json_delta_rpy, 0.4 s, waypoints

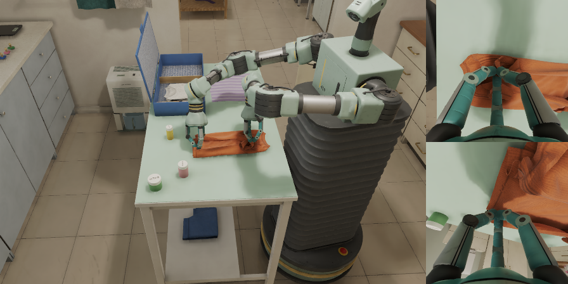R 615 -84 883, 8 41 -91, -95 29 5, 0, tips 0 -7 148, 4 3 146, -6 7 148. L 382 -59 900, 6 32 -94, 84 50 22, 2, tips 0 7 148, 8 -5 149, -9 -6 148. Base. Camera 777 989 1855, -16 -73 -66, -98 22 -1

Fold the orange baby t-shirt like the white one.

{"right": {"position": {"x": -2.2, "y": -8.6, "z": -6.2}, "rotation": {"roll": 2.5, "pitch": -0.3, "yaw": -0.1}, "thumb": {"thumb_x": 0.0, "thumb_y": 11.3, "thumb_z": -5.8}, "index": {"index_x": -8.4, "index_y": -5.4, "index_z": -5.2}, "middle": {"middle_x": 11.8, "middle_y": -10.0, "middle_z": -7.7}}, "left": {"position": {"x": -2.8, "y": -11.4, "z": -9.8}, "rotation": {"roll": 2.8, "pitch": -0.5, "yaw": 0.0}, "grip": 0.00, "thumb": {"thumb_x": 0.0, "thumb_y": -11.3, "thumb_z": -6.0}, "index": {"index_x": -14.9, "index_y": 9.1, "index_z": -8.9}, "middle": {"middle_x": 13.6, "middle_y": 8.0, "middle_z": -7.7}}, "base": {"forward": 0.0, "left": -0.1, "turn_left": 0.0}}
